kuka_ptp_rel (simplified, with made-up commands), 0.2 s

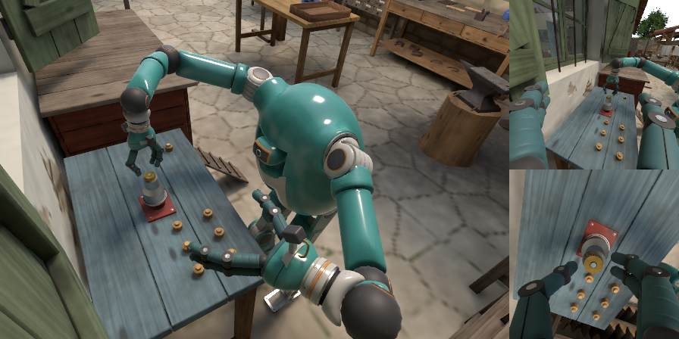R joints 110 60 -77 96 -79 89 34, 512 -147 182, 6 1 -100, -89 -44 -5, 48, tips 0 -33 146, 12 32 147, -12 32 147. L joints 53 65 30 83 -54 90 -123, 471 359 452, 35 -93 -6, -93 -36 2, 126, tips 0 75 145, 12 -74 147, -12 -74 147. Torso joints 451. Base. Camera 612 625 852, -41 -61 -68, -86 51 6

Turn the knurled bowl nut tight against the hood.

R: PTP_REL {A1 1.30, A2 8.55, A3 1.65, A4 8.96, A5 -5.20, A6 -2.12, A7 1.38}
R: GRIP(47.9)
L: PTP_REL {A1 0.15, A2 0.03, A3 -0.10, A4 -0.09, A5 -0.02, A6 -0.01, A7 -0.01}
